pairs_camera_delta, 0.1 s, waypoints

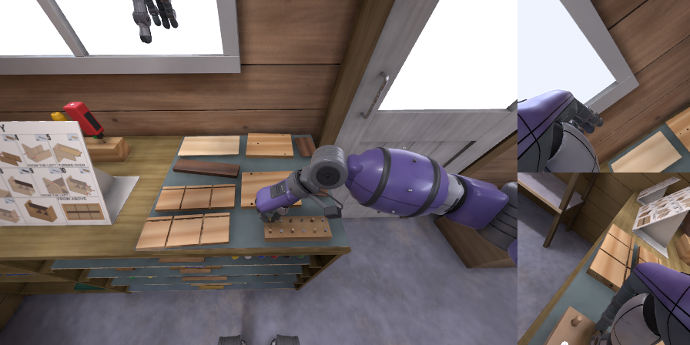R 31 128 475, 0 65 76, -100 1 -1, 0, tips 15 37 125, 16 56 126, 6 44 68, -10 41 61. L -176 -258 305, 0 65 76, 0 76 -65, 96, tips 15 12 123, 21 -106 124, 4 -106 125, -13 -107 122. Base. Head 0 49. Camera 502, 0 -66 -75

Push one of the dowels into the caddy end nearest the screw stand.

R: position x=+0 y=-4 z=-5 rotation rx=-0.3 ry=+0.3 rz=+0.2 thumb thumb_x=+1 thumb_y=+7 thumb_z=-2 index index_x=+1 index_y=-7 index_z=-2 middle middle_x=+0 middle_y=+0 middle_z=+0 ring ring_x=+0 ring_y=-1 ring_z=+1 | L: position x=+0 y=+0 z=+0 rotation rx=-0.1 ry=-0.1 rz=+0.0 | base forward=+0 left=+0 turn_left=+0.0 | head pan=+0.4 tilt=-0.3
